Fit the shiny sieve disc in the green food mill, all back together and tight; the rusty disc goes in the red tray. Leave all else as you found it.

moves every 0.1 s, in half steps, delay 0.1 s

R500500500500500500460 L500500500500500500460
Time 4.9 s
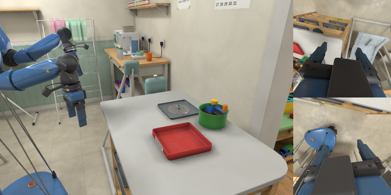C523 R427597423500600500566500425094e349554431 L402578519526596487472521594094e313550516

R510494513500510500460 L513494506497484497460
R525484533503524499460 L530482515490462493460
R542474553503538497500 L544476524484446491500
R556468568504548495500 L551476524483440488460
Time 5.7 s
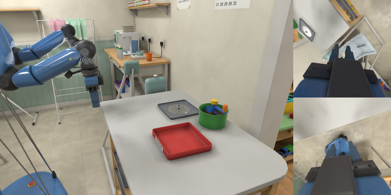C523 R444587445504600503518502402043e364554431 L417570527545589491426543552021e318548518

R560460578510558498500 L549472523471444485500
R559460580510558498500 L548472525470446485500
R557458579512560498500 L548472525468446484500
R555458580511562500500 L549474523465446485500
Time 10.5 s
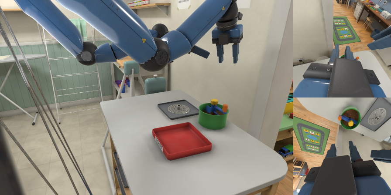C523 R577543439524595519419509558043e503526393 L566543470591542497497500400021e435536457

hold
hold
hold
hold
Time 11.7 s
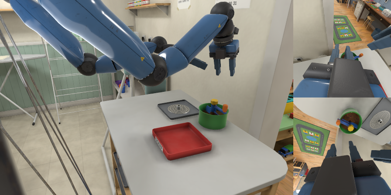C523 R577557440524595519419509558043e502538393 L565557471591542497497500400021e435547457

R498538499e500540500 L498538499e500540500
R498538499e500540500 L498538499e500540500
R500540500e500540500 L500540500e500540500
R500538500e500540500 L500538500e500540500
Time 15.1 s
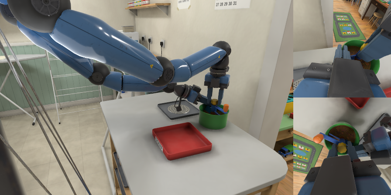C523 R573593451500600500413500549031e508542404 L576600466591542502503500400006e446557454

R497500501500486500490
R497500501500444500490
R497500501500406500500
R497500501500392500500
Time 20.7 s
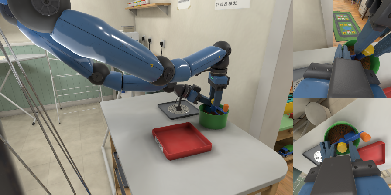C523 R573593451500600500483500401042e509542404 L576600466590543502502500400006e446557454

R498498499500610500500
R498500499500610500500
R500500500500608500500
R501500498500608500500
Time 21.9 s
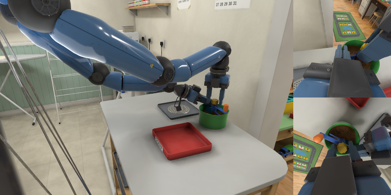C523 R573593451500600500413500549042e508542404 L576600466590543502502500400006e446557454

hold
R499500497500500500460
R499500497500500500460
R500500500500500500460
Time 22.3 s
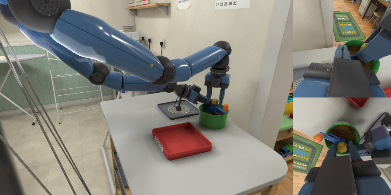C523 R573593451500600500413500549042e509542404 L576600466590543502502500400006e446557454

R500500500500500500462
hold
hold
R500498500500486500500
R500498500500444500500
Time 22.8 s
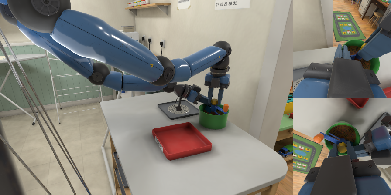C523 R573593451500600500413500549030e509542404 L576600466590543502502500400006e446557454

R500498500500406500500
R500498500500392500500
R500498500500390500500
R500498500500392500500
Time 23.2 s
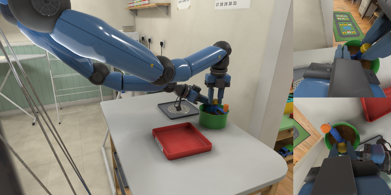C523 R573593451500600500400500491030e509542404 L576600466590543502502500400006e446557454

R498498499500392500500
R498498499500390500500
R498498499500390500500
R498498499499390502500
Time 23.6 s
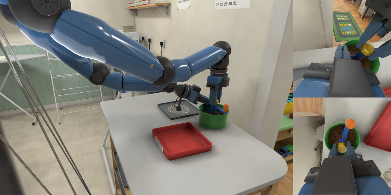C523 R573593451501600500439500421030e508542404 L576600466590543502502500400006e445557454

R498498499499390502500
R498498499500390500500
R498498499500390500500
R498498499499390502500
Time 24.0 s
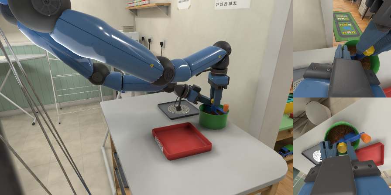C523 R573593451501600500518500402030e508542404 L576600466590543502502500400006e445557454

R498498499499390502500
R498498499500392500500
R498498499500390500500
R498498499500390500500
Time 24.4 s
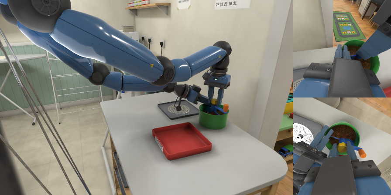C523 R573593451500600500585500447030e509542404 L576600466590543502502500400006e445557454

R499498497500390500500
R499498497500392500500
R499498497500392500500
R501500498500390500500
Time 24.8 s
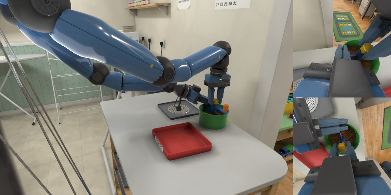C523 R573593451500600501596500527030e508542404 L576600466590543502502500400006e446557454

R501500498498390499500
R501498498500390500500
R501498498500390500500
R501498498500390500500
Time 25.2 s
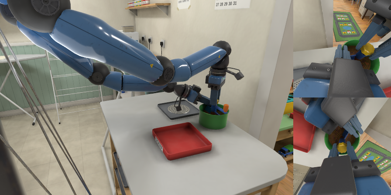C523 R573593451500600500544500590030e509542404 L576600466590543502502500400006e446557454

R500498500500404500500
R500498500500446500500
hold
R500498500500498500500
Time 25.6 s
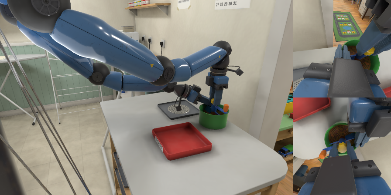C523 R573593451500600500480500598030e509542404 L576600466590543502502500400006e446557454

hold
R500498500500500500512
hold
hold
hold
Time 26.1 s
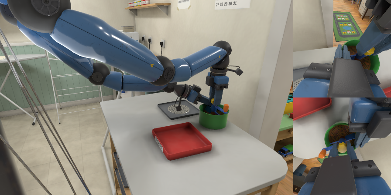C523 R573593451500600500480500598031e509542404 L576600466590543502502500400006e446557454

hold
hold
R498500499500514500500
R498500499500556500500
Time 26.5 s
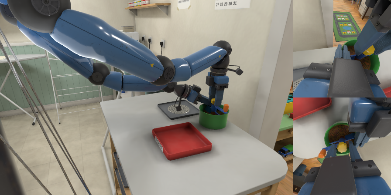C523 R573593451500600500481500598042e509542404 L576600466590543502503500400006e446557454

R500500500500592500500
R501500498500606500500
R501500498500610500500
R498500499500610500500
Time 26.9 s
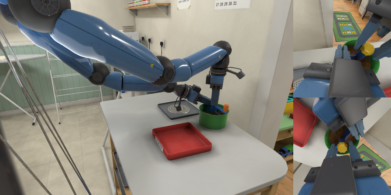C523 R573593451500600500547500588042e509542404 L576600466590543502502500400006e446557454

R500498500500610500500
R500498500500610500500
R500500500500610500500
R498500499499610502500
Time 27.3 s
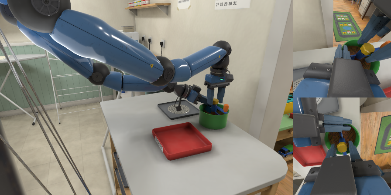C523 R573593451500600500597500524042e508542404 L576600466590543502502500400006e446557454

R498500499499608502500
R500498500500608500500
R500500500500610500500
R500500500500610500500
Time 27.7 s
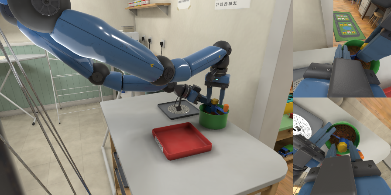C523 R573593451500600500577500436042e509542404 L576600466590543502502500400006e446557454

R500500500500610500500
R498500499500610500500
R498498499500608500500
R500498500500610500500
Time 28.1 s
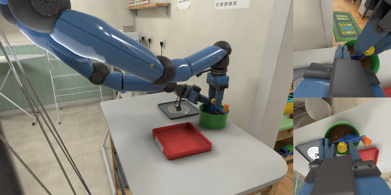C523 R573593451500600500514500401042e509542404 L576600466590543502502500400006e446557454

R500498500500610500500
R501500498500608500500
R501500498500608500500
R500500500500610500500
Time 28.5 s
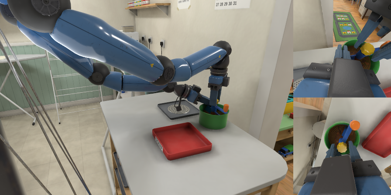C523 R573593451500600500437500423042e509542404 L576600466590543502502500400006e446557454

R498500499500610500500
R498500499500610500500
R500500500500610500500
R500498500500610500500
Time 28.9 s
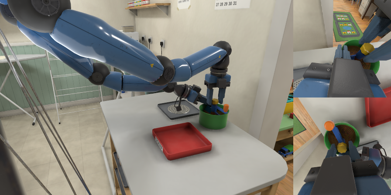C523 R573593451500600500400500495042e509542404 L576600466590543502502500400006e446557454

R500498500500596500500
R498500499500554500500
hold
hold
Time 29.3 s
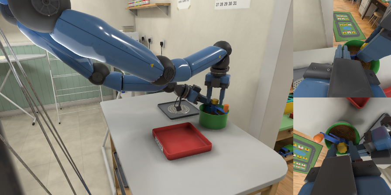C523 R573593451500600500413500549042e509542404 L576600466590543502502500400006e446557454

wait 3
R500498500
hold
hold
R498500499500500500460
R498500499500500500460
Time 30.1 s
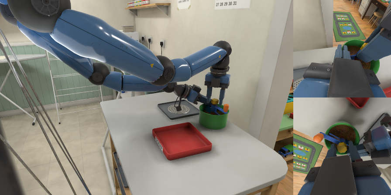C523 R573593451500600500412500548042e509542404 L576600466590543502502500400006e446557454

R500498500500500500460
R500498500500500500467
hold
R497498501500468500500
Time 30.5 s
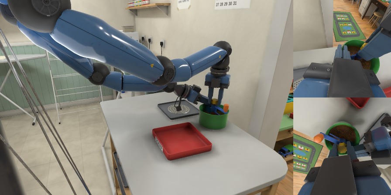C523 R573593451500600500412500548030e509542404 L576600466590543502502500400006e446557454

R497498501501422498500
R499498502500396500500
R499498502500390500500
R497498501500390500500
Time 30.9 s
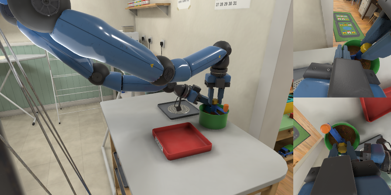C523 R573593451500600500400500492030e509542404 L576600466590543502503500400006e445557454

R497498501500390500500
R497498501502388501500
R497498501502388501500
R497498501500388500500
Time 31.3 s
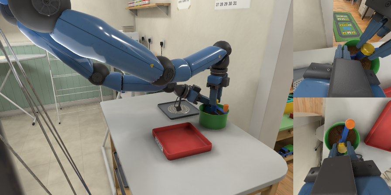C523 R573593451500600500439500421030e509542404 L576600466591542502502500400006e445558454

R497498501500388500500
R497498501499390502500
R497498501499390502500
R496498500502388501500
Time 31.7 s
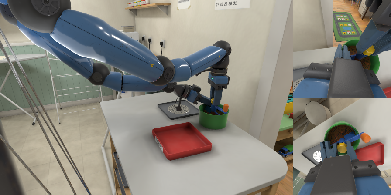C523 R573593451500600500517500401030e509542404 L576600466590543502502500400006e445558454

R496498500502388501500
R496498500499390502500
R497498501499390502500
R498498499499388502500
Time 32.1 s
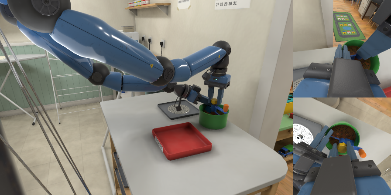C523 R573593451501600500585499447030e508542404 L576600466590543502502500400006e445558454

R496498498499388502500
R496498498500390500500
R496498498499390502500
R498498499499390502500
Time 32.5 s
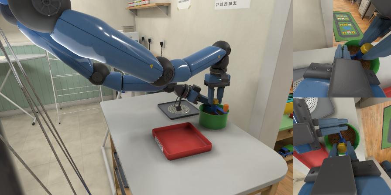C523 R573593451501600500596499527030e508542404 L576600466590543502502500400006e445557454

R498498499499390502500
R498498499499390502500
R498498499500390500500
R498498499500390500500
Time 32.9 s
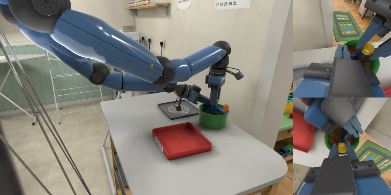C523 R573593451500600500545500590030e508542404 L576600466590543502502500400006e446557454

R498498499499392502500
R500498500499422502500
R500498500500466500500
hold
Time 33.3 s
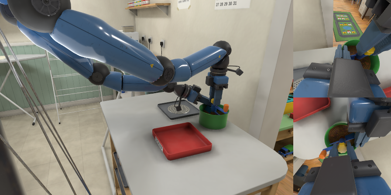C523 R573593451500600500481500598030e509542404 L576600466590543502503500400006e446557454

hold
R498498499500502500512
hold
R498498499500500500500
hold
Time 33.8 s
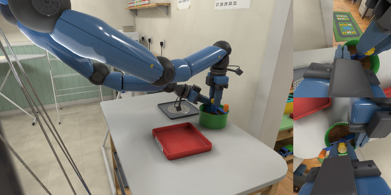C523 R573593451500600500480500598040e508542404 L576600466590543502502500400006e446557454

R500500500500514500500
R500500500500556500500
R500498500500592500500
R500500500500606500500
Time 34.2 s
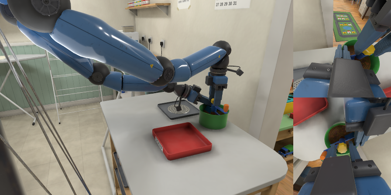C523 R573593451500600500508500600042e508542404 L576600466590543502502500400006e446557454

R500500500500610500500
R500498500500610500500
R500498500500610500500
R498500499499610502500
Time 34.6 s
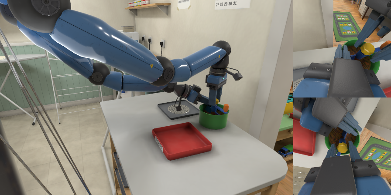C523 R573593451500600500572500569042e508542404 L576600466590543502503500400006e446557454

R499500497499608502500
R501498498500608500500
R500500500500610500500
R498500499500610500500
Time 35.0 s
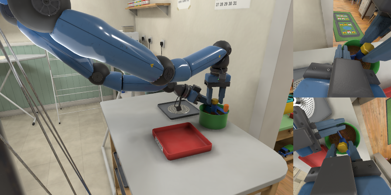C523 R573593451500600500600500493042e509542404 L576600466590543502503500400006e446557454

R498500499500610500500
R500500500500610500500
R500498500500610500500
R500498500500608500500
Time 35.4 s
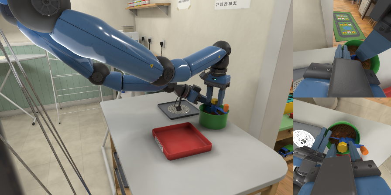C523 R573593451500600500553500415042e508542404 L576600466590543502503500400006e446557454

R500500500500610500500
R500500500500610500500
R498498499500608500500
R498498499500608500500
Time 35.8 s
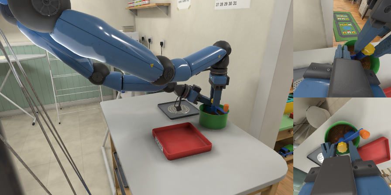C523 R573593451500600500483500401042e509542404 L576600466590543502503500400006e446557454

R500500500500610500500
R500500500500610500500
R500500500500610500500
R499500497500610500500
